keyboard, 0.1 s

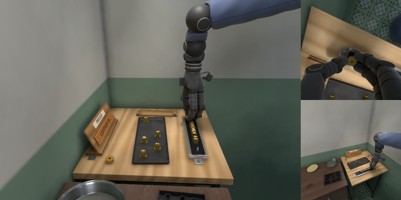R 153 360 767, 0 100 0, 28 0 -96, 13, tips 0 -19 177, 15 17 178, -15 18 178. Base. Camera 406, -1 36 93, 100 1 0

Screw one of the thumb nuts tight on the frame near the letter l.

> r1 e11 x13
